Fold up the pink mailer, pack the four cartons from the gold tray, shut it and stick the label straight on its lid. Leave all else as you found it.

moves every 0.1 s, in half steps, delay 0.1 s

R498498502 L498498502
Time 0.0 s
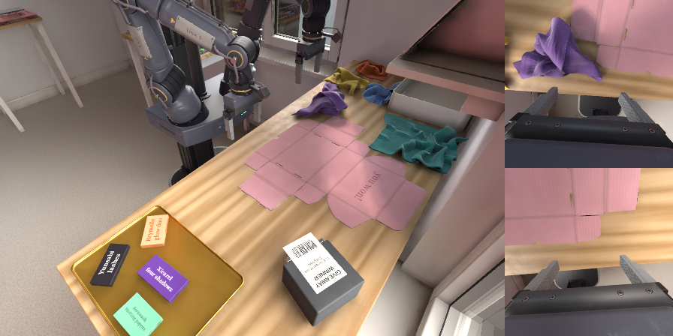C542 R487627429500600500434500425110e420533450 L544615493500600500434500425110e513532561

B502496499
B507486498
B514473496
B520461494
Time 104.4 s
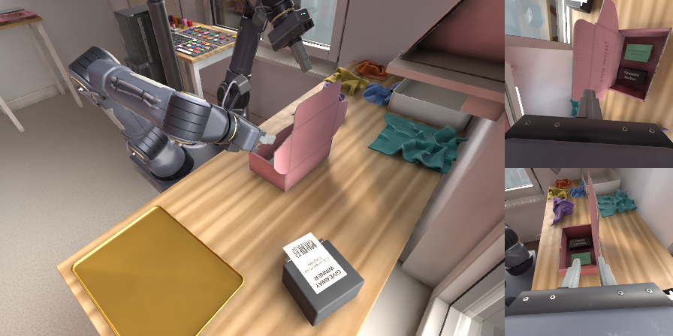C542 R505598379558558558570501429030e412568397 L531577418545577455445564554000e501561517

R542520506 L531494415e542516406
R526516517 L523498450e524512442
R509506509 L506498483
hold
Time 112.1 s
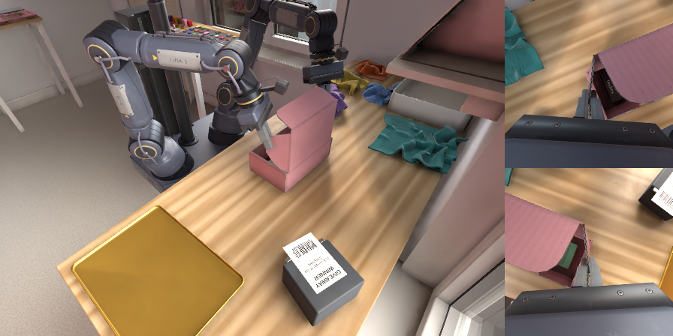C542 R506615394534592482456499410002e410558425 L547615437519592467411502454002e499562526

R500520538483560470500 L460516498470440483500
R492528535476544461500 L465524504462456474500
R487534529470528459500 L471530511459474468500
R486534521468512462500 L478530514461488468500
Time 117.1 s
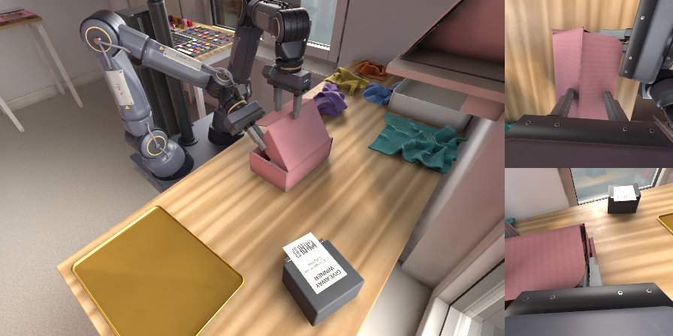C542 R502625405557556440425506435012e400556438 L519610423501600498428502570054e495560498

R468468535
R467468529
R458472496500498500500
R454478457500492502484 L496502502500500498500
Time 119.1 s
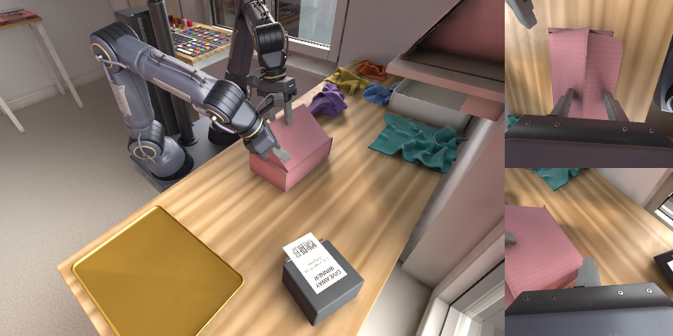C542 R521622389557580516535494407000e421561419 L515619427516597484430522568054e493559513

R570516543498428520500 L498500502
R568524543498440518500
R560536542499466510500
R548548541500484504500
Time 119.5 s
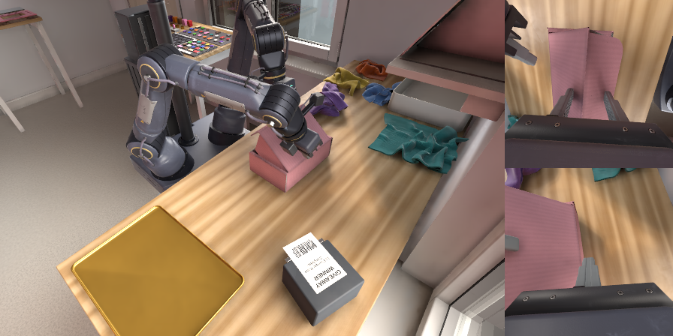C542 R535628398536587535570500429000e445572414 L515619427516597484430522568054e493559513

R536562538
R523554529
R509526513
hold
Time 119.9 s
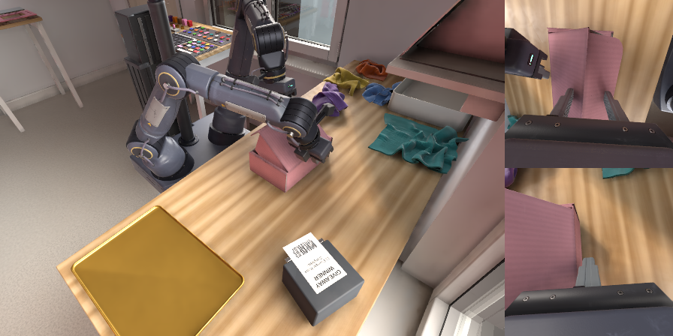C542 R541638403534587536572500430000e450575414 L515619427516598484430522568054e493559513

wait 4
R498498500
hold
R498498500
R498498500
hold
hold
R491498507 L500502500498500498500
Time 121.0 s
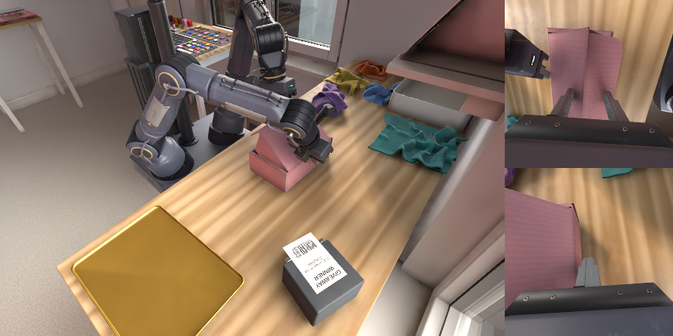C542 R541638403535587536572500430000e450575414 L515619427516598484430522568054e493559513

R487498513 L502504498496500496500
R489498511 L507508495496500496500
L513514487496500496500
L518520484
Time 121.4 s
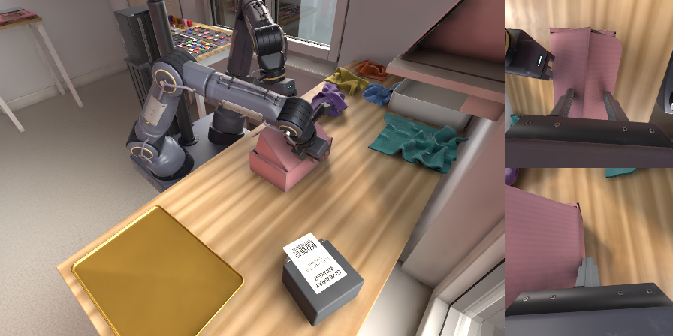C542 R539638405535587536572500430000e448573415 L516621425518597482431526567054e493559513

L518520482
L511520489496500496500
L502518496491500491500
L495518506487500487497
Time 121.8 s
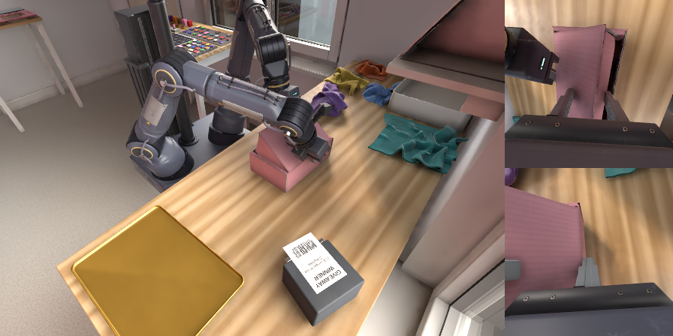C542 R539638405535587536572500430000e448573415 L519625423521595479432530567055e493559512

L491522507484500484496
L489522509484500484509
R496494498500500500524 L487520513487500487510
R488464481 L484514514502500500500
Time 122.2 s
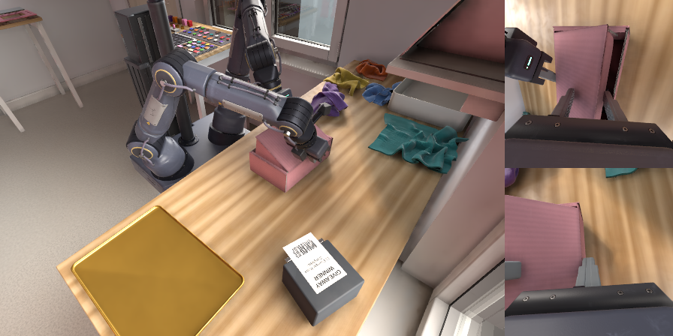C542 R539638405534587536572500430000e448573415 L517629425532590469436545563052e492559519

R474434461498502500500e480490496 L482510516516500518518
R453432451485508494500e450468513 L482508516525500527500
R433446453471512491500 L484510516527500527509
R418460455459518490500 L482512514525500527500
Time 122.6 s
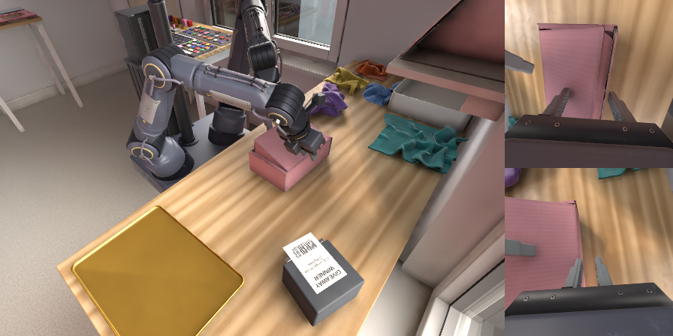C542 R530626395539589525568490427024e437567417 L514631428518597482431525568077e493559514

R412468455455520489500 L485514512522500524500
R412472457453520487500 L491514509518500518500
R412474453453522487500 L496514504513500511500
R421478444451522487500 L498514502507500507500
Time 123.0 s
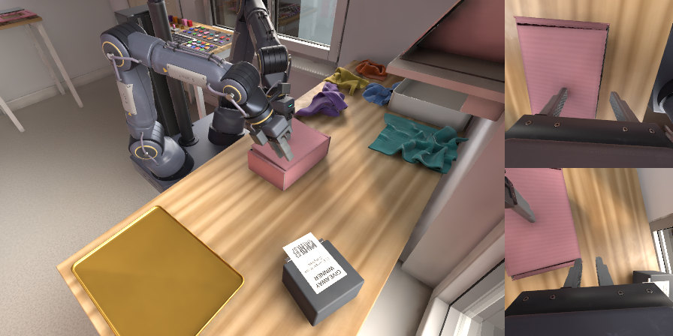C542 R511620386548587488554460426024e412558425 L512634429505600495429507570076e494559508

R437482431453522489500e429492521 L498514502
R467490414453522489500
R494498405451522489500 L500502500
R514508403451522489500 L502486500
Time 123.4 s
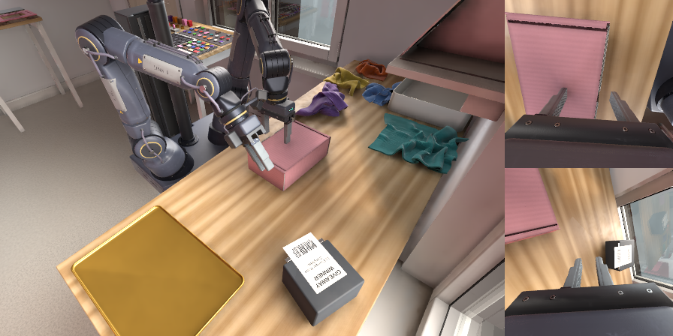C542 R503618368551572453539432438024e405557430 L512635429504600496428506570076e495560507

R522512406453522487500 L506468499
R526522422457520487500 L508452497
R526532440463518490500 L510446497
R523532454469514493500 L510450497e492498495
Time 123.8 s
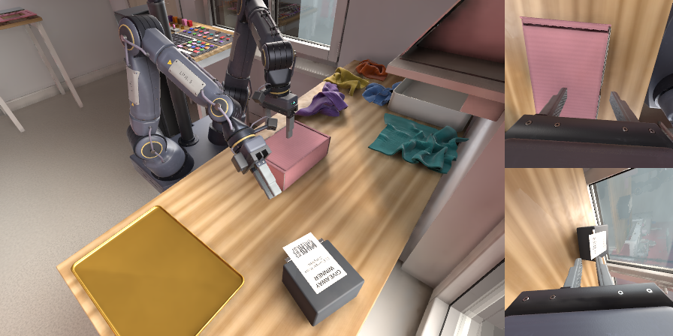C542 R509622352547550427525413457024e431562447 L514627429504600496429506570076e495559507

R513520471480508496500 L506468499
hold
hold
hold
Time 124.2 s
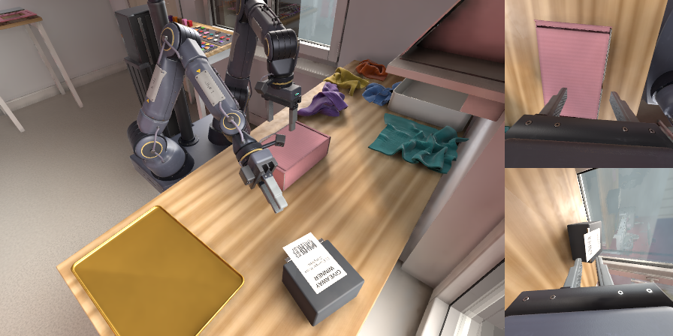C542 R510625348546542422522409464024e444569454 L515623428504600496429506570076e494559507

hold
hold
hold
L500500500
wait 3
R508514483489500493500 L525474489499500506460
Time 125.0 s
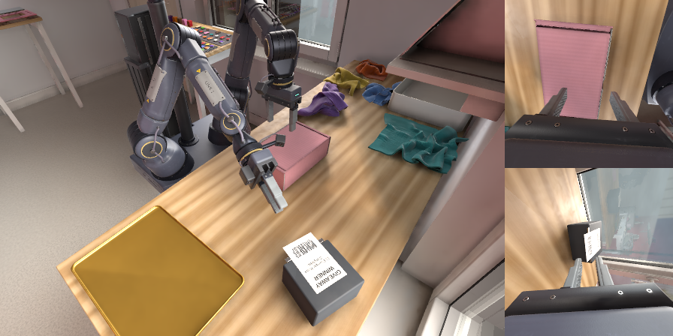C542 R510625348545542422522409464024e444569454 L515623428504600496429506570076e494559506

R518528466475500485500 L555448476499500512460
R526534459470500483500 L572440469497500514460
R524528458470500481500 L565442471497502512500
R525522456481500488500 L538462482497502506460
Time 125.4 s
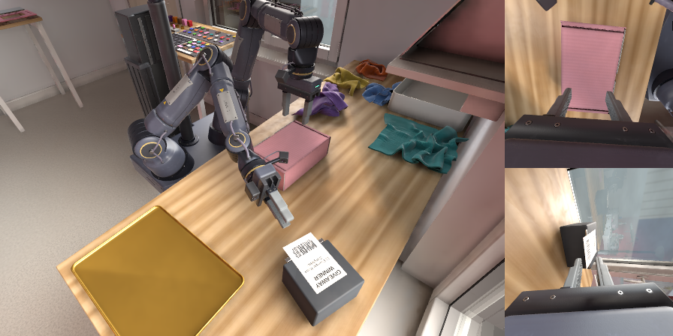C542 R515631341549525416513403479024e464588462 L527613423496600494428501570054e497561499

R525518454490500495500 L513484493498500502460
R518508466 L496496500498500500464
R512504477 L496498502500500500500
hold
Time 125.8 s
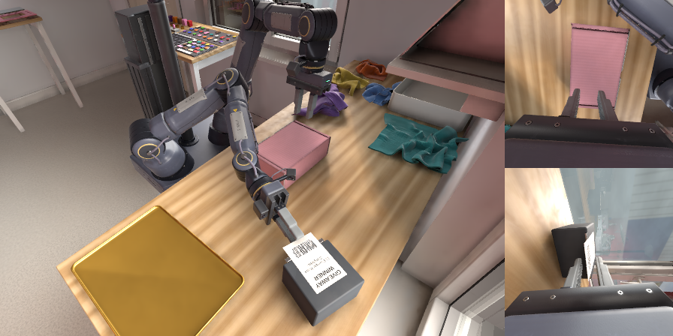C542 R520634332549517415509401485024e477605457 L530610422494600494429500570017e499562495

R500500496
hold
R498498500500498500476
hold
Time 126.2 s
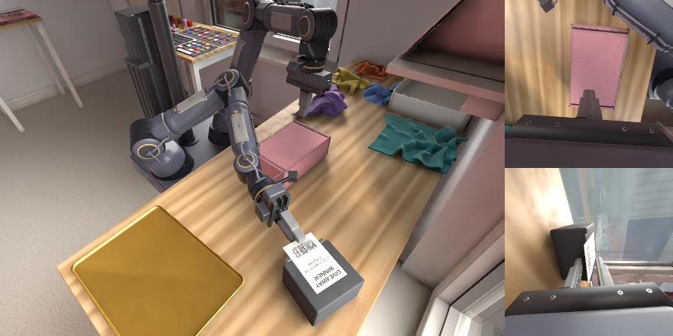C542 R520634332550517415509402485024e477605456 L530610422494600494429500570000e499562495

hold
hold
hold
hold
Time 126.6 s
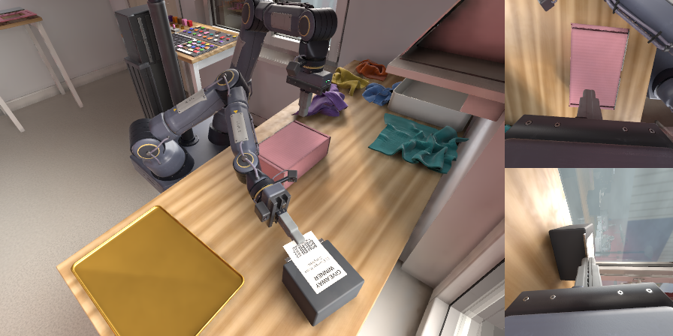C542 R520634332550517415509401486000e477605456 L530610422494600494429500570000e499562495

hold
hold
Re496490496
Re489472489
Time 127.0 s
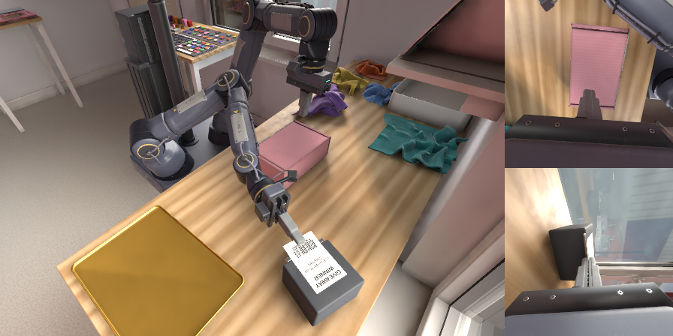C542 R520634332550516415509401486000e477605456 L530610422494600494429500570000e499562495

Re482458484
Re478454480
Re478454478
Re478456478
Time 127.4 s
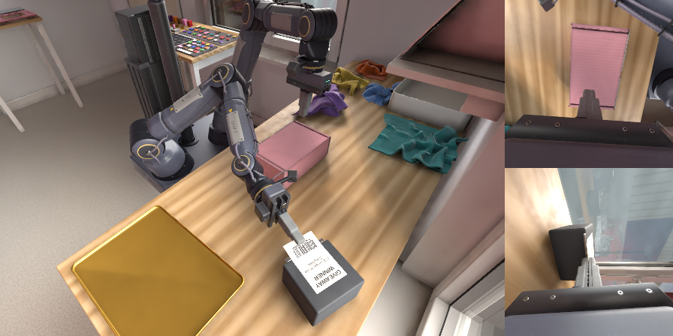C542 R520634332550516415509401486000e473597453 L530610422494600494429500570000e499562495

Re476458475
Re475460473
Re473460471
Re473458467
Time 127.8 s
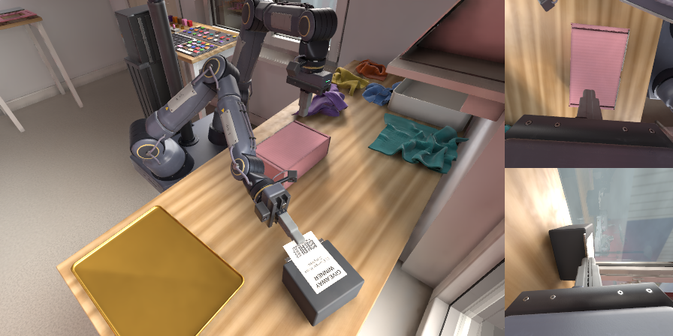C542 R520634332550516415509401486000e469589448 L530610422494600494429500570000e499563495

Re471458465
Re468460460
Re464462456
Re463464452
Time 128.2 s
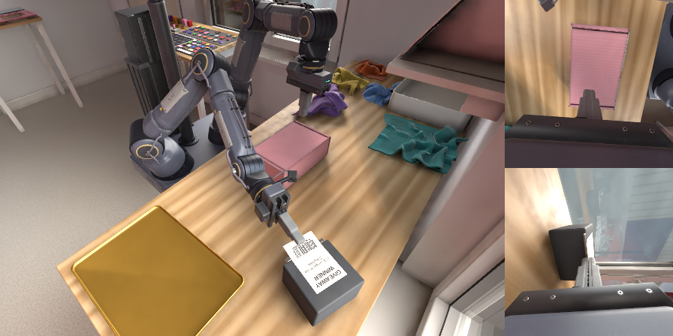C542 R520634332550516415508401486000e462581441 L530610422494600494429500570000e499562495

Re461464448
Re460466444
Re458470439
Re456476435
